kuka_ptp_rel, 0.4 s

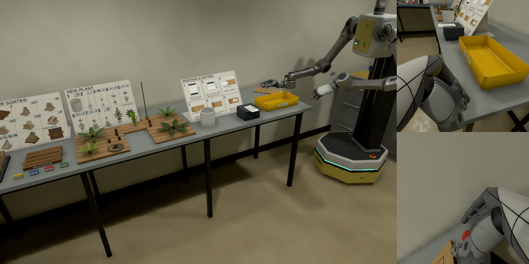R joints 22 12 -22 71 112 40 -3, 778 -216 783, 94 32 -11, 32 -95 0, 27, tips 14 21 134, 16 81 136, 7 47 77, -11 43 69. L joints 4 59 -46 121 -4 -43 115, 528 266 828, 26 -54 -80, -91 -42 -1, 0, tips 23 -48 87, 19 -52 135, 7 -47 80, -11 -43 71. Torso joints 761. Base. Camera 1269 2046 1530, 5 -88 -47, -100 -3 -5

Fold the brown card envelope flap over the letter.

R: PTP_REL {A1 -0.58, A2 4.10, A3 -2.99, A4 7.81, A5 0.02, A6 -5.26, A7 -3.89}
R: GRIP(38.3)
R: SET_thumb({thumb_x -0.5, thumb_y -3.1, thumb_z 0.0})
R: SET_index({index_x 1.0, index_y 3.4, index_z 0.0})
R: SET_ring({ring_x 0.0, ring_y 0.1, ring_z 1.3})
L: PTP_REL {A1 4.22, A2 -9.88, A3 -4.33, A4 2.46, A5 -3.05, A6 -13.87, A7 2.19}
